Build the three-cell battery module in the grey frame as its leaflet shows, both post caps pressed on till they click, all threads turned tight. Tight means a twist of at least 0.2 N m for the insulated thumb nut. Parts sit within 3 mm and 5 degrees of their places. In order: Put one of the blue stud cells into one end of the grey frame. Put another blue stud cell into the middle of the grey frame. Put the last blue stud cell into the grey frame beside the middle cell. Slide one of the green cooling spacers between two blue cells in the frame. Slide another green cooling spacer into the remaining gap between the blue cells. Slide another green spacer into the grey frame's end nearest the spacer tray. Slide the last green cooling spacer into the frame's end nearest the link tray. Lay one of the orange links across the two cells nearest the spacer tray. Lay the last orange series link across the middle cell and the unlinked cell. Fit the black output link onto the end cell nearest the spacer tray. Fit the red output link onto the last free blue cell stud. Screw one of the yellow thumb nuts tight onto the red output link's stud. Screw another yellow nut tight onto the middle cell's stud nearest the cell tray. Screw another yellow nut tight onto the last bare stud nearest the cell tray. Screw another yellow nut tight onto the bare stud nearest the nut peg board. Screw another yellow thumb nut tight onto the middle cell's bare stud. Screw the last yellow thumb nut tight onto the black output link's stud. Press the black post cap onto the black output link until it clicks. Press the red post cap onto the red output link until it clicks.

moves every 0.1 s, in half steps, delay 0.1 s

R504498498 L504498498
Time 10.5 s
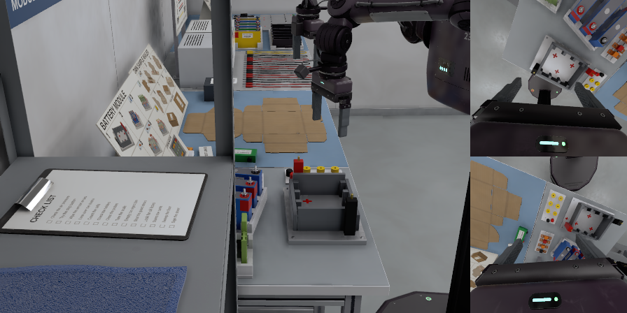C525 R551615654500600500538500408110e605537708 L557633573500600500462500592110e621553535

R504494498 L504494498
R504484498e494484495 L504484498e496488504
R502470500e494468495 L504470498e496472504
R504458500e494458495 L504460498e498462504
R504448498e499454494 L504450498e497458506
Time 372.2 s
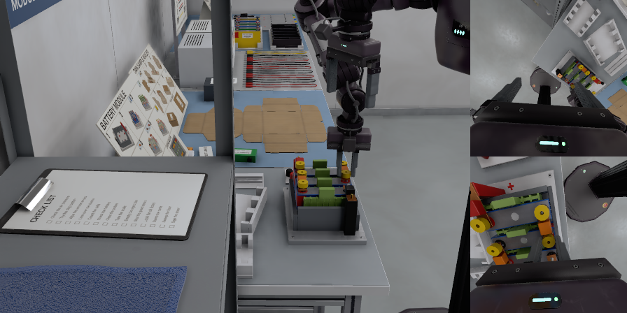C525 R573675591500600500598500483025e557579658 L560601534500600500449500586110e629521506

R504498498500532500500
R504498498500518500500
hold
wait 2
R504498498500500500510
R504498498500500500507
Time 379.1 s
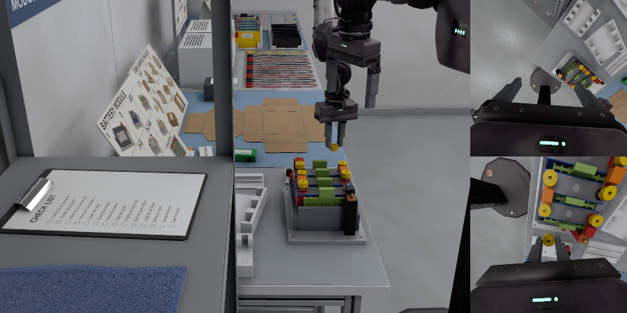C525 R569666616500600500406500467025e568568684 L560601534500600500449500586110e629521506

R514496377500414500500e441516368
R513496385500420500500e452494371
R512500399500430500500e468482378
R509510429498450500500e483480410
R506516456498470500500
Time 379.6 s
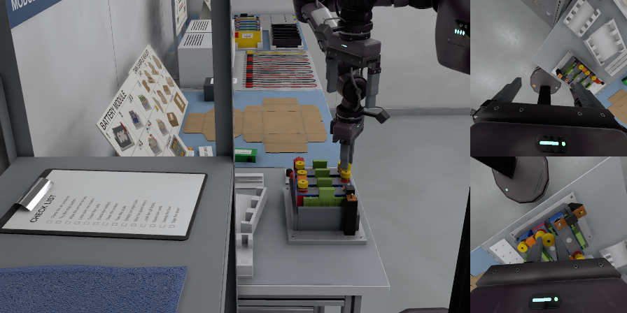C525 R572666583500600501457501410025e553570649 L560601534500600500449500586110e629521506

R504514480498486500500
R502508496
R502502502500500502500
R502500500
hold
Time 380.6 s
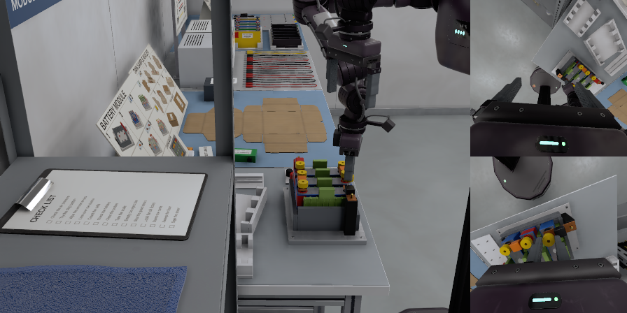C525 R572670577500600500471500404025e553570641 L560601534500600500449500586110e629521506

R504510500500500500500
R502508498
R502506498
R504506500
hold
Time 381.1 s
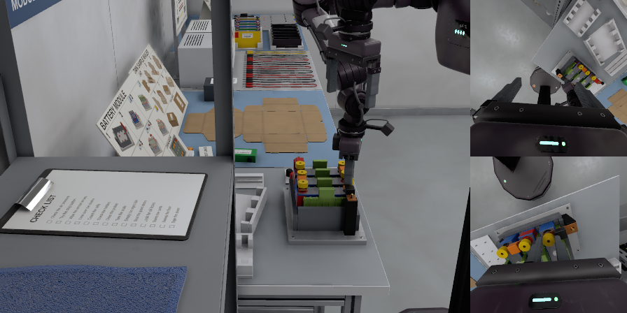C525 R572673577501600500472500404025e553572641 L560601534500600500449500586110e629521506

hold
hold
R504500500500550500500
R504500500500600500500
R504500500500614500500
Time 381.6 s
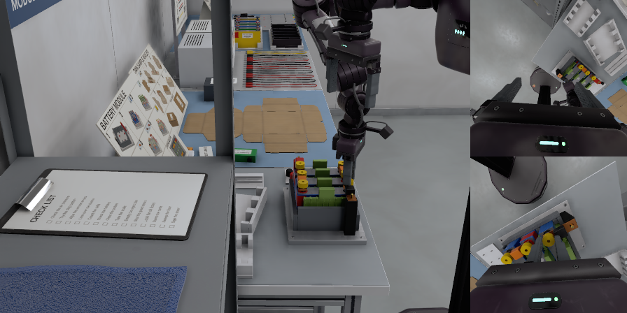C525 R572673577500600500447500415025e553573641 L560601534500600500449500586110e629521506

R504500500500614500500
R504500498500614500500
R504500498500616500500
R504500498500616500500e504514500
R504500498500614500500e499496494
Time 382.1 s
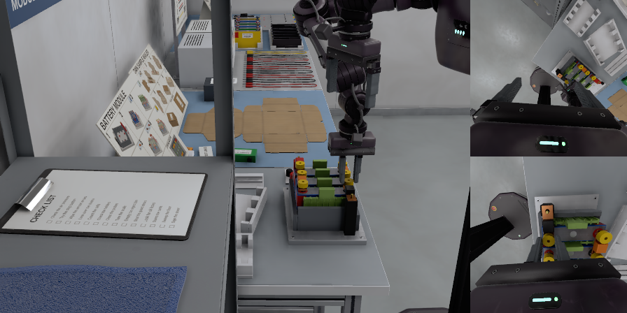C525 R572673577500600500402500520025e555579644 L560601534500600500449500586110e629521506

R504500498500614500500
R504500498500616500500e500502496
R504500498500616500500e499498494
R504500498500614500500e499498494
R504500498500616500500e499496494
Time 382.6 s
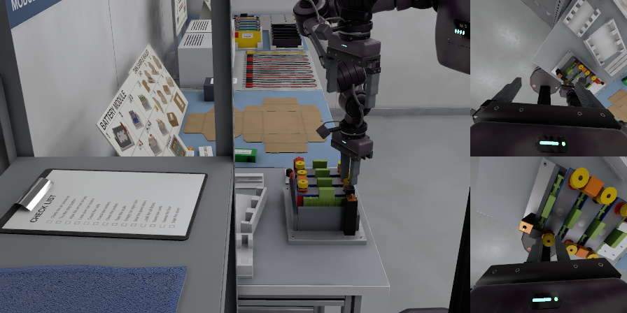C525 R572673577499600500464500593025e555579644 L560601534500600500449500586110e629521506

R504500498500616500500
R504500498500616500500e498498496
R504500498500616500500
R504500498500614500500e500504498
R504500498498614500500e498494496
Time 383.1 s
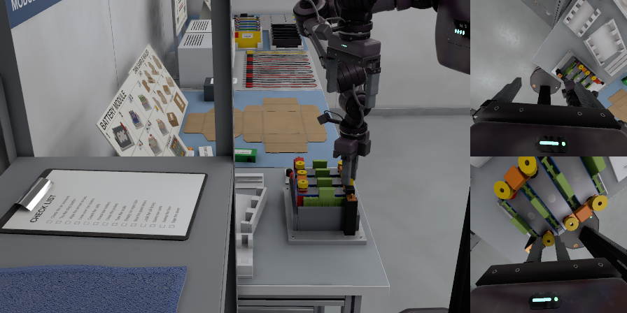C525 R572673577499600500568500574025e555579643 L560601534500600500449500586110e629521506

R504500498500616500500
R502500498500616500500e500502496
R502500498500616500500e498496498
R502500498500612500510
R502500498500590500507e498496498
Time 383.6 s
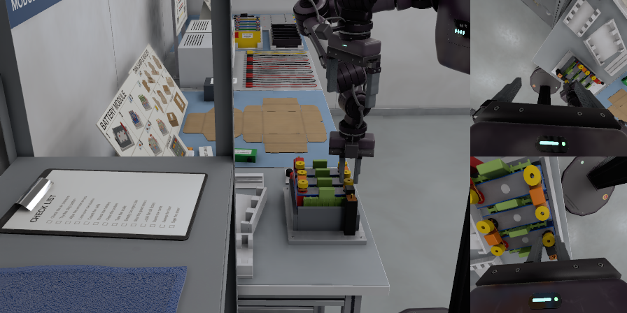C525 R572673577500600501596500472025e554578643 L560601534500600500449500586110e629521506

R502500498498556500500
R504498500500486500500
R504496500500418500500e495482487
R502496498500390502500
R502496500500384502500
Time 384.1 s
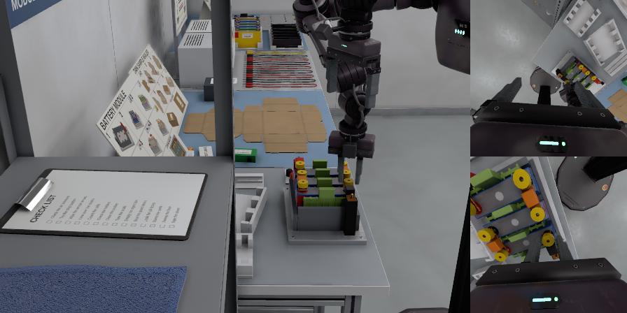C525 R572673577500600500600500490032e554575642 L560601534500600500449500586110e629521506

R504498500500384500500e495478487
R502498500500384500500
R502498500500386500500
R504498500500386500500
R502498498500384500500
